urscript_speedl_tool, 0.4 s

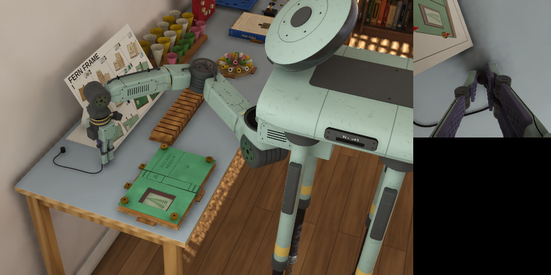R -324 1192 1358, 0 100 0, 76 0 -65, 13. Base. Camera 1220, 1 63 77, 100 -1 0

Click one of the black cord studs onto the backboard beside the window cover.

speedl(in_tool([-0.041, 0.063, -0.166, 0.01, 0.00, 0.66]), a=5)
rq_move(239)
set_base([0.000, 0.000, 0.000])
